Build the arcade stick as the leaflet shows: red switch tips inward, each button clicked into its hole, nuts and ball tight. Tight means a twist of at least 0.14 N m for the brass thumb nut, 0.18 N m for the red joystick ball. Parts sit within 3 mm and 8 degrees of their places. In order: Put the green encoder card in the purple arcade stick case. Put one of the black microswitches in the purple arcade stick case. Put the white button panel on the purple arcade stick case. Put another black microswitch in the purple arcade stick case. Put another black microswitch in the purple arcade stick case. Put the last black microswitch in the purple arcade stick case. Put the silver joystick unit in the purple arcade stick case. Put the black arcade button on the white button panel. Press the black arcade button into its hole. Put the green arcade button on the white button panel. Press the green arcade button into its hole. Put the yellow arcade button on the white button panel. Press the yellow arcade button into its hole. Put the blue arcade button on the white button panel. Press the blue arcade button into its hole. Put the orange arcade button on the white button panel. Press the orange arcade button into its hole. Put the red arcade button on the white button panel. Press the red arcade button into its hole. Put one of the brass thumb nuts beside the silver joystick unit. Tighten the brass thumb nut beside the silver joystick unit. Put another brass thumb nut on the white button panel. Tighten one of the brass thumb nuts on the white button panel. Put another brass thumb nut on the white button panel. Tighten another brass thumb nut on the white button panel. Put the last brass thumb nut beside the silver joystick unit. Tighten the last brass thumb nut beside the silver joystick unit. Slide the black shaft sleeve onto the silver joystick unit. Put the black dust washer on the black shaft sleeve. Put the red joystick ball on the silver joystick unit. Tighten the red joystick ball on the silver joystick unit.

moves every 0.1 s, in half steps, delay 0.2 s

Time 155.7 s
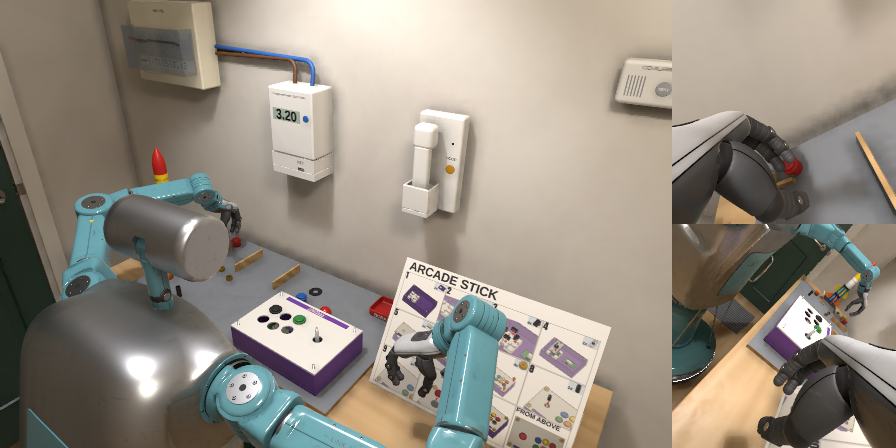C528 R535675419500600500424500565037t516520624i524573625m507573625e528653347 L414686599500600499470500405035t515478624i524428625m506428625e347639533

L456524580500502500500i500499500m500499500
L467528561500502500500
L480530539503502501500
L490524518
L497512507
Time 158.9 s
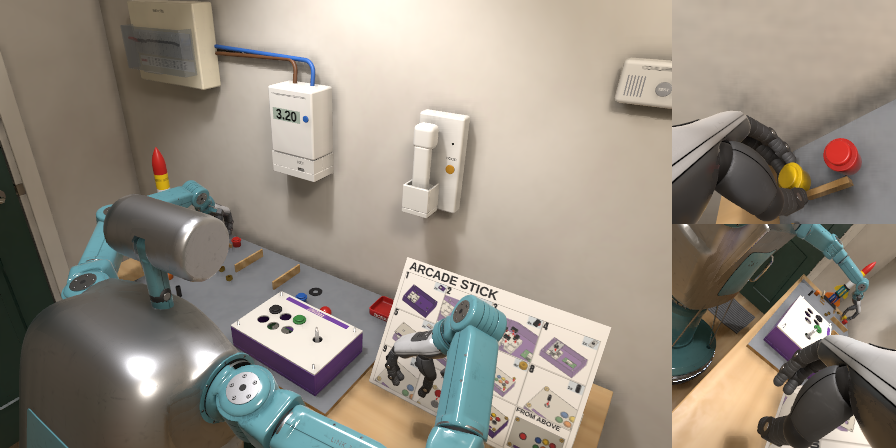C528 R535675419500600500424500565037t516520624i524573625m507573625e529653347 L404698618500600500467500406027t515474624i524432625m506432625e354646536

L537468413500526500500
L539474405500528500500
L541478403499528498500
L541480403497528499500e471492488
L541480403497530499500e479488489
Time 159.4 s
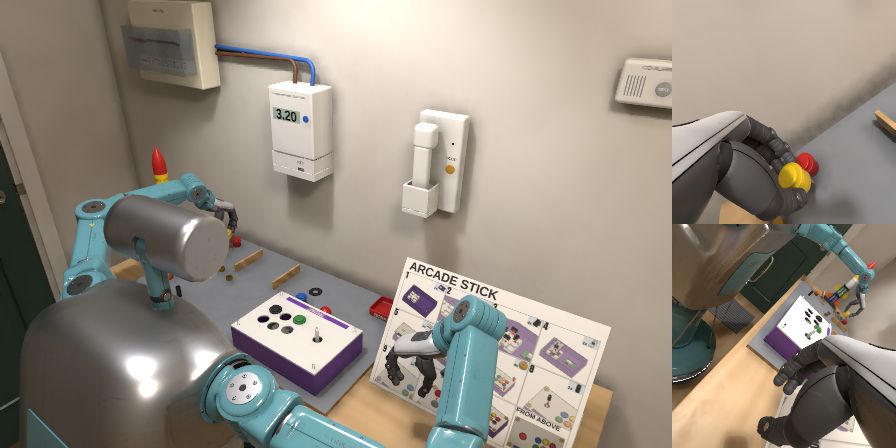C528 R535675419500600500424500565037t516520624i524573625m507573625e529653347 L413689598500600501448501415027t515474624i524432625m506432625e342643532

L542484401498530501500
L542486401498530501500
L543488402497530499500
L543486402497528499500
L542486401499528498500
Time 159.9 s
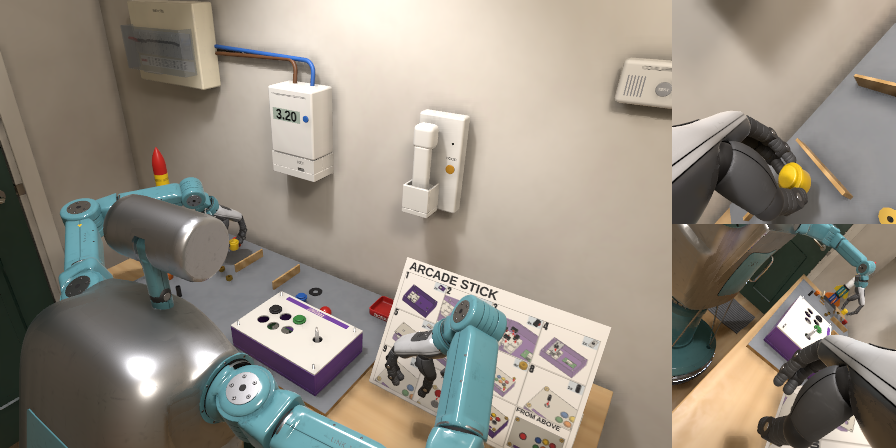C528 R535675419500600500424500565037t516520624i524573625m507573625e529653347 L424684572500600501427500432027t515474624i524432625m506432625e338641530

Re498500501 L540488402500530500500e510484501
L541488403498530501500e518478503
L543488402497530499500
L543490402497530499500
L540494402498528501500
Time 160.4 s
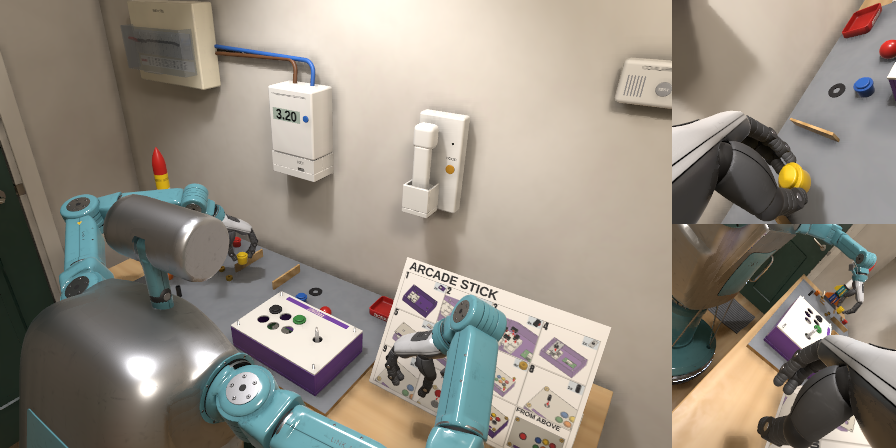C528 R535675419500600500424500565037t516520624i524573625m507573625e529653347 L435680546500600501411500454027t515474624i524432625m506432625e342637530

L540494402500528500500
L541494403499530498500e546478506
L541496403499530498500e553474505
L543496402500528500500e558474506
L542496401500528500500e564476505
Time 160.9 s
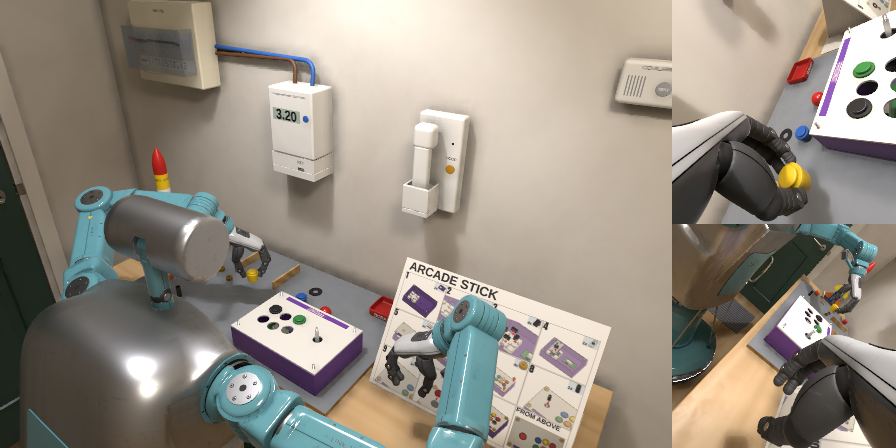C528 R535675419500600500424500565037t516520624i524573625m507573625e529653347 L446679520500600500402500479027t515474624i524432625m506432625e353632533

L540496402497530499500e573480499
L539500405497530499500e573482496
L537504413499526498500e571482493
L532510423500522500500
L523520446500516500500
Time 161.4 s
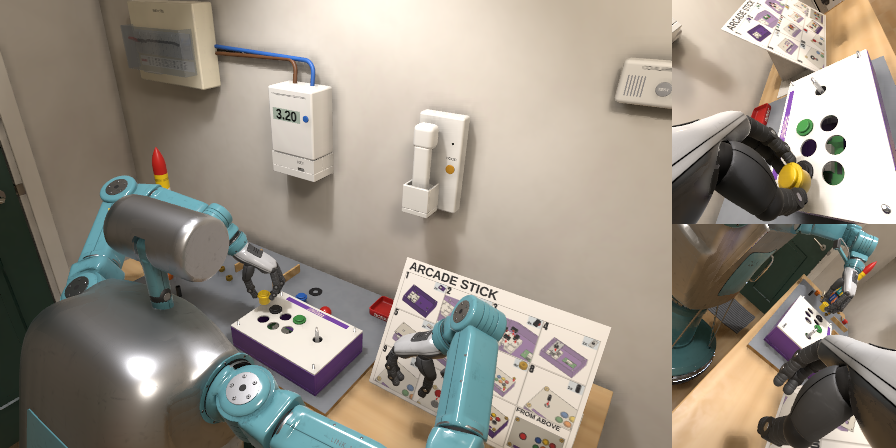C528 R535675419500600500424500565037t516520624i524573625m507573625e528653347 L458678494500600500400500506027t515474624i524433625m506432625e372626532

L514526470499510498500
L504518488
hold
hold
L501500502
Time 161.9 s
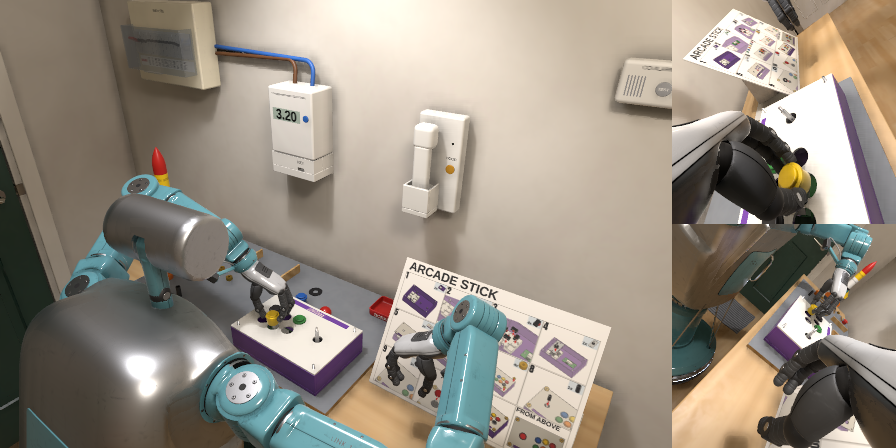C528 R535675419500600500424500565037t516520624i524573625m507573625e528652347 L462683483500600500401500516027t515474624i524433625m506432625e380627532

hold
hold
L498504501
L498508501
L497512499
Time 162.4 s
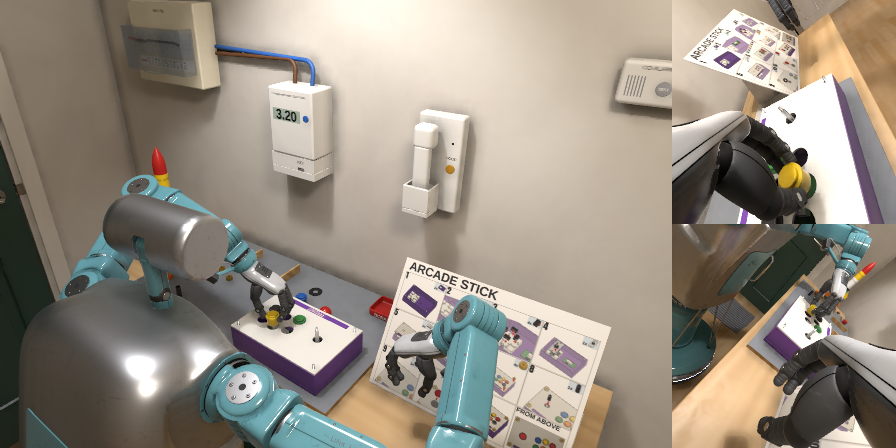C528 R535675419500600500424500565037t516520624i524573625m507573625e528652347 L462683483501600500401501516027t515474624i524433625m506432625e380627532

L499516498
L500518500
L500516500
L500510500
hold
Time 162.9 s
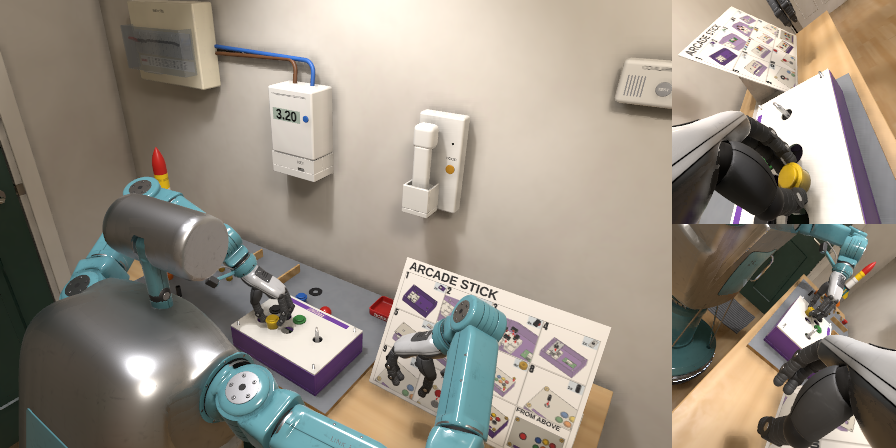C528 R535675419500600500424500565037t516520624i524573625m507573625e528652347 L462687483501600500401501516027t515474624i524433625m506432625e381629533

hold
hold
Lt500494499i500503500m500503499
Lt501500500i500501500m500501500
Lt500501500i500499500m500499500
Lt500501500i500498500m500498500
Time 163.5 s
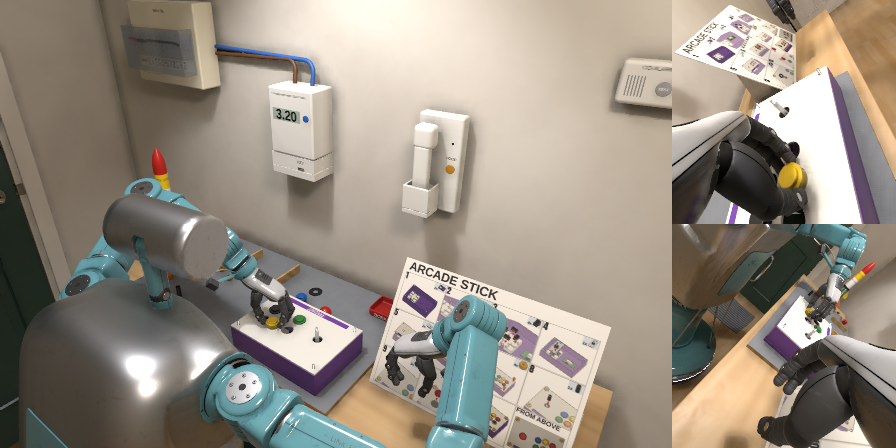C528 R535675419500600500424500565037t516520624i524573625m507573625e528652347 L462687483501600500401501516027t515475624i524432625m506432625e381629533

Lt500502500i500497500m500497500
hold
hold
Lm500499500
L500496500t500499500i500501500m500501500
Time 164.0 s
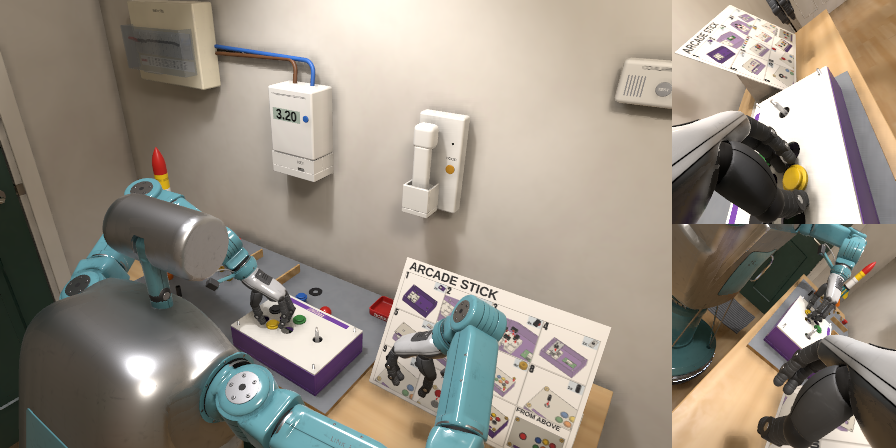C528 R535675419500600500424500565037t516520624i524573625m507573625e528652347 L462687483501600500401501516034t515477624i524429625m506429625e381629533

L503492501
L503490501t500495500i500505500m500505500
L503490501t500496499i499502499m500502499
L500492500t500499500i500502500m500502500
L500496500t500498500i500501500m500501500
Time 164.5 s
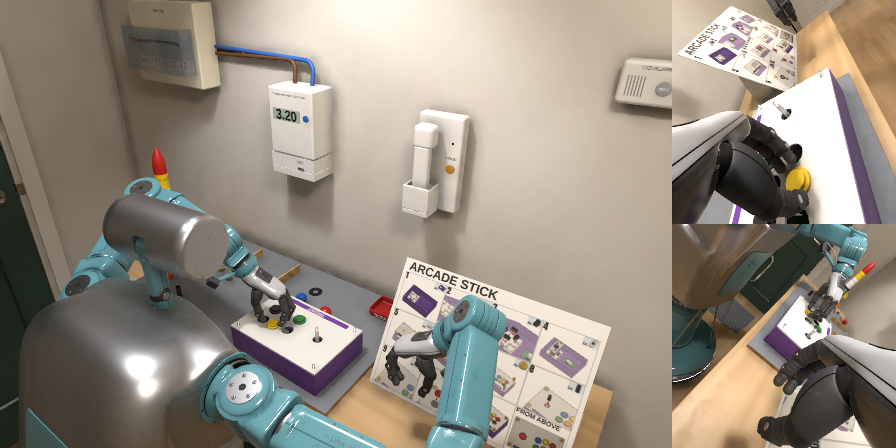C528 R535675419500600500424500565037t516520624i524573625m507573625e528652347 L462685483501600500401501516027t516474624i524432625m506432625e381629533

Lt500494499i500503500m500504499
Lt500497500i500503500m500504500
Lt499497500i500504500m500504500
Lt499498501i500504501m500504501
Lt500501500i500499500m501500500
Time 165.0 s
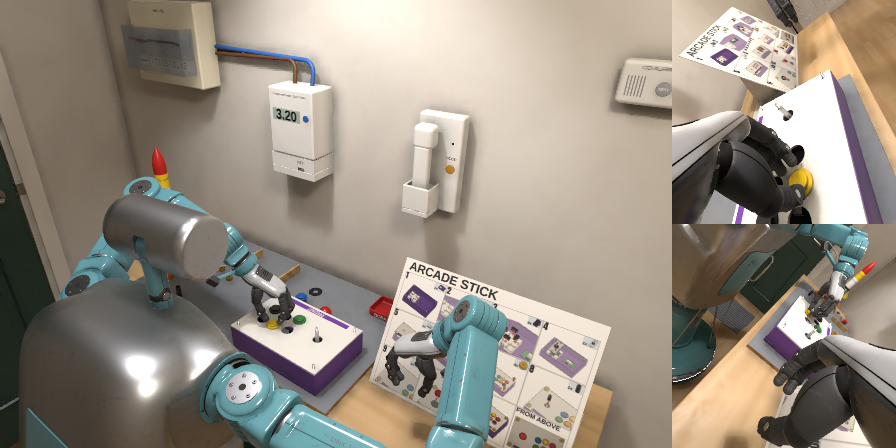C528 R535675419500600500424500565037t516520624i524573625m507573625e528652347 L462685483501600500401501516019t515470624i524436625m506436625e381628532

Lt501495499i500502499m500503499
Lt500499500i500502500m500501500
Lt500495499i500505499m499503499
Lt500492498i499506499m500504499
Lt500501500i500499500m500499500
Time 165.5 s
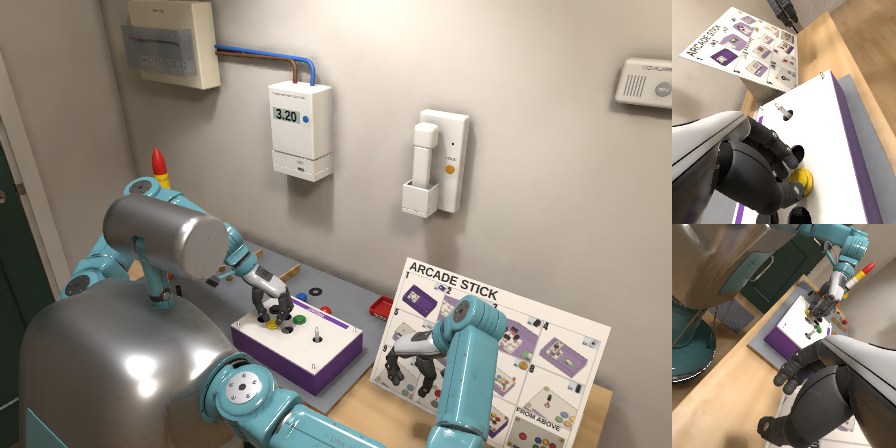C528 R535675419500600500424500565037t516520624i524573625m507573625e528652347 L462685483501600500401501516013t515467624i524439625m506439625e381628532

L500504500t500503501
L500510500
L500512500t500502501
L500510500
L500510500
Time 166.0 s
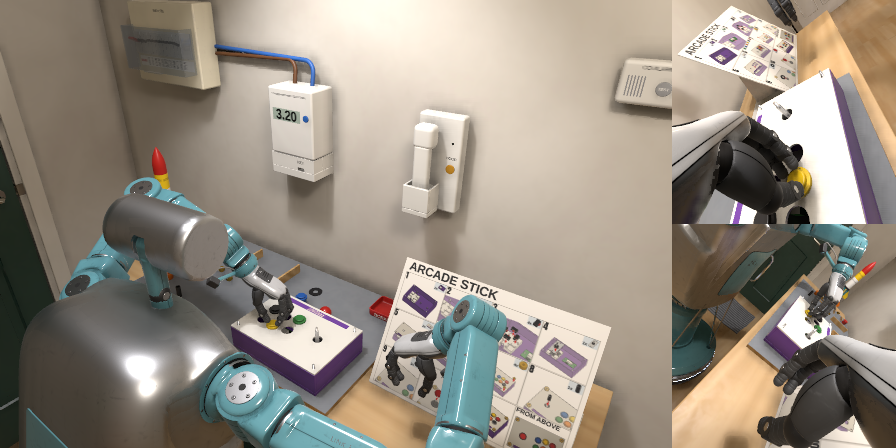C528 R535675419500600500424500565037t516520624i524573625m507573625e528652347 L462686483501600500401501516013t515467624i524439625m506438625e381629533

L500512500t500502500
L498512501t500502501
Lt500502501
hold
Lt500497500i500502500m500502500
L500508500t501495498i499503499m500503499
L501490502t501496499
L503472508
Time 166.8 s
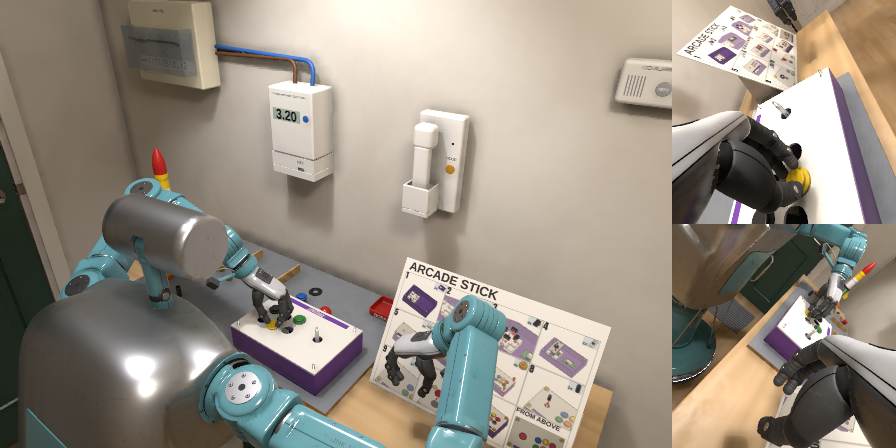C528 R535675419500600500424500565037t516520624i524573625m507573625e528652347 L462686483501600500401501516011t515465624i524439625m506439625e381629533

Re500502500 L512466535500504500500t500500501i500500501m500501500e483490499
L521476563500508500500t500506501i501496501m500496501e483504506
L526494578500510500500t499510501i501493501m500493501e485522510
L526504583500510500500t500505501i500497500m500497501
L526508583500510500500t500508500i500494500m500494500
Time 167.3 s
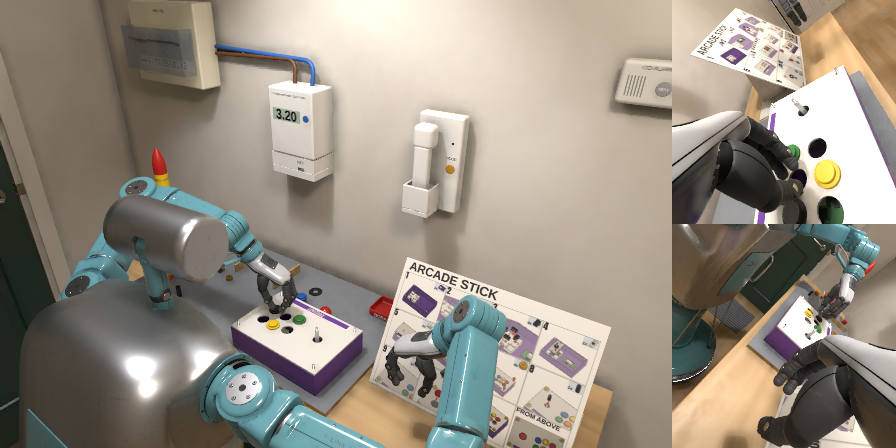C528 R535675419500600500424500565037t516520624i524573625m507573625e528653347 L466681495500600500402500521015t515468624i524437625m506437625e378630533

L527514585500510500500t500503500i500498500m500498500
L527524585500508500500t500507500i500493500m500493500
L527532580502508499500t500502500i500498500m500498500
L523538571502508499500t500506500i500494500m500494500e519534504
L520542558501508502500t500502500i500498500m500498500e520528502
